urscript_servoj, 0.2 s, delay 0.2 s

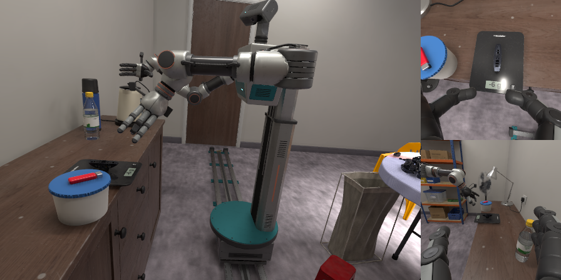R joints 49 8 -15 86 97 -78 37, 668 2 309, 0 100 -7, 99 1 11, 126, tips 0 -75 145, 23 74 147, 0 74 147, -23 74 147. L joints 29 88 -33 104 -111 58 -69, 544 547 154, 55 13 -83, 3 -99 -14, 40, tips 0 29 129, 23 -102 129, 0 -28 131, -23 -102 129. Torso joints 679. Camera 361 1258 372, -8 -95 -30, -100 5 8
servoj([0.8537, 0.1412, -0.2663, 1.5048, 1.6853, -1.3675, 0.6530]) # right
rq_move(0) # right
set_thumb([0.000, -0.075, 0.145]) # right
set_index([0.023, 0.074, 0.147]) # right
set_middle([0.000, 0.074, 0.147]) # right
set_ring([-0.023, 0.074, 0.147]) # right
servoj([0.5135, 1.5361, -0.5687, 1.8219, -1.9439, 1.0135, -1.2108]) # left
rq_move(175) # left
set_thumb([0.000, 0.029, 0.129]) # left
set_index([0.023, -0.102, 0.129]) # left
set_middle([0.000, -0.028, 0.131]) # left
set_ring([-0.023, -0.102, 0.129]) # left
set_torso([0.679])

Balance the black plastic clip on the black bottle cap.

servoj([0.8536, 0.1415, -0.2666, 1.5061, 1.6848, -1.3673, 0.6539]) # right
servoj([0.5082, 1.5603, -0.5712, 1.8346, -1.9208, 1.0038, -1.2100]) # left
set_ring([-0.023, -0.102, 0.130]) # left
